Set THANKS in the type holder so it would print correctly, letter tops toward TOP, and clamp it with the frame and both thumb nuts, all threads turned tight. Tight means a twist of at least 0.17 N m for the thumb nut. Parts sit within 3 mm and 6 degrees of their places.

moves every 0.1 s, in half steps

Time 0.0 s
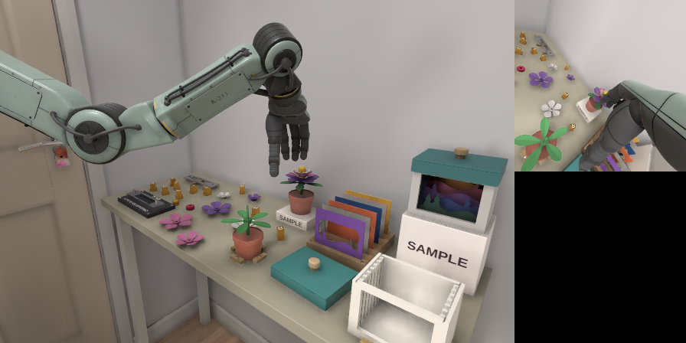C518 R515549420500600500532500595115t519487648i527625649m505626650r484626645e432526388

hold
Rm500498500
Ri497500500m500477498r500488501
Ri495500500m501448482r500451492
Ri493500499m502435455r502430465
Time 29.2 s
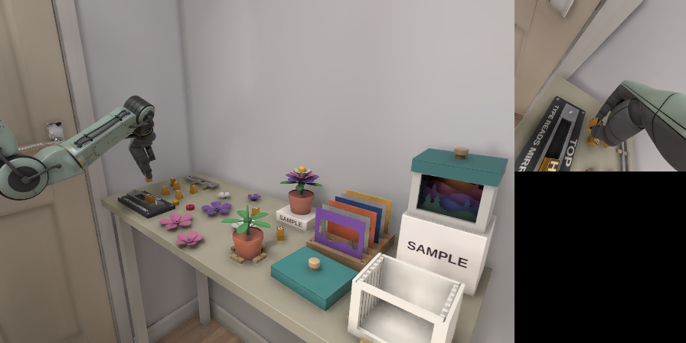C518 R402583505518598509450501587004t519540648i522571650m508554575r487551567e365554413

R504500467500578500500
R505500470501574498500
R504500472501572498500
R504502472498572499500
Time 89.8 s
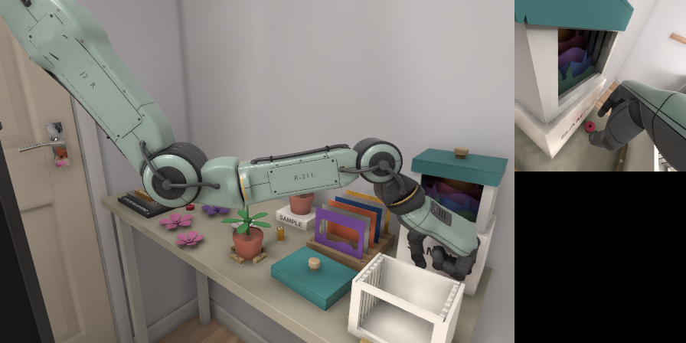C518 R588590377513596524586500450021t519528649i520584650m508552590r487549580e466543379

R510520504501500498500
R519538507
R515544507
R508540503t500503500
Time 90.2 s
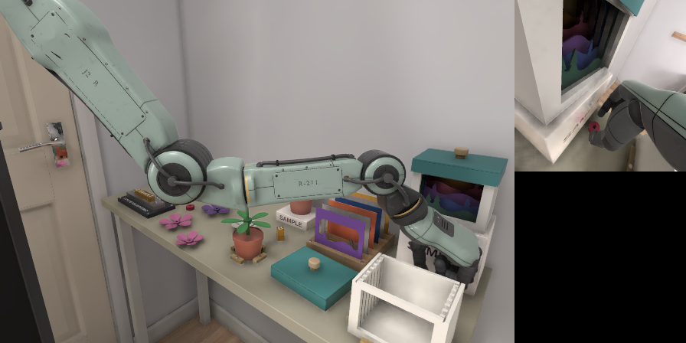C518 R591597378514596524587500450021t519528649i520584650m508552590r487549580e468542379

R502528501t500506500i500496501
R500512500
Rt500505500i500495500
Rt500505500i501494500
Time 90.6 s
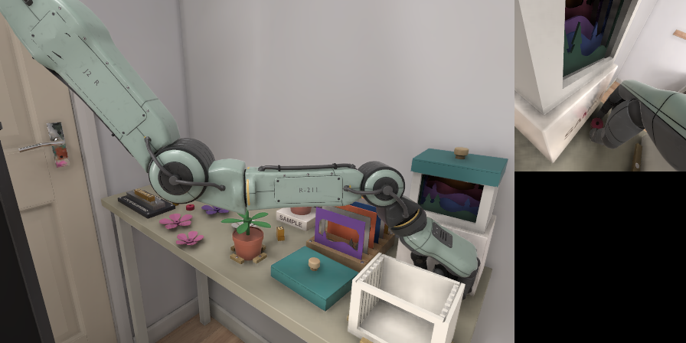C518 R591601378514596524587500450013t520534649i520580651m508552590r487549580e469541379

Ri501493500
Rt500502499i500497499
R500498500t501507497i501493497m500500498r500500498
R500486500t501513496i501488496m500500496r500500496
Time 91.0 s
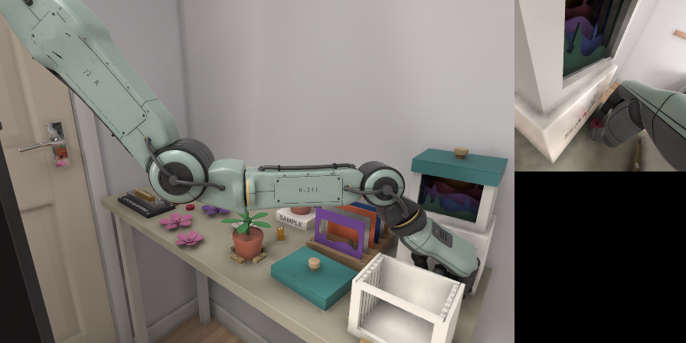C518 R591601378514596524587500450011t520535649i521577650m508553589r487549579e469541379

R500470500t501515496i502487496
R500466500m500500496r500500496
R500470500m500500496r500500497
R500482500m500500496r500500497
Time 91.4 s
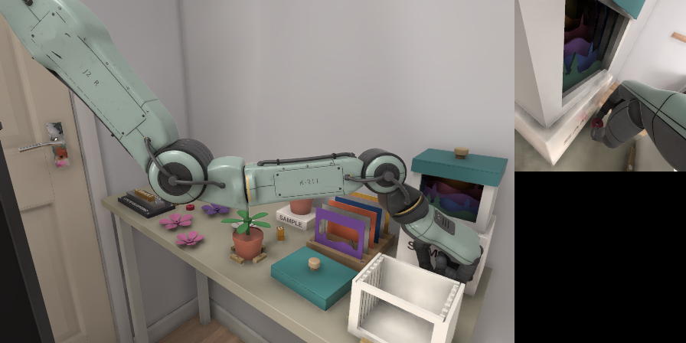C518 R591594378514596524586500450009t519536648i521577650m508553584r487549574e468541379

Rm500500496r500500497
hold
Rt503514497m500500496r500501497
hold
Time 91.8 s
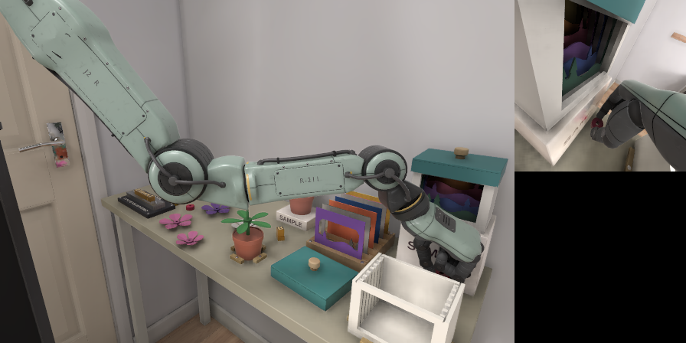C518 R591594378514596524586500450009t519536649i521577650m508553579r487549570e468541379

R500498500m500500497r500501497e500506500
Rm500501498r500501498e500516500
Re500522500
Rm500501499r499502499e500524500
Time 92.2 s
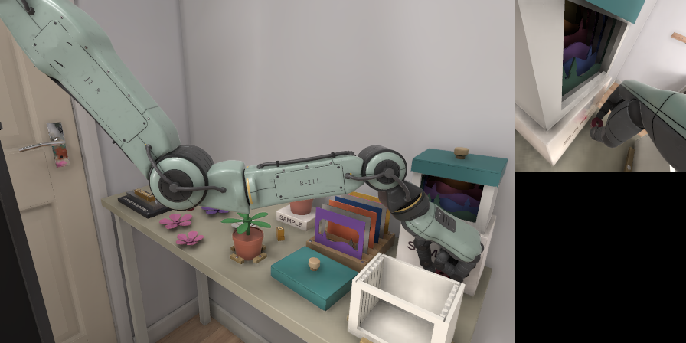C518 R591594378514596524586500450010t520536649i521577650m508554576r487551568e469544379

R500500500e502520501
hold
hold
hold
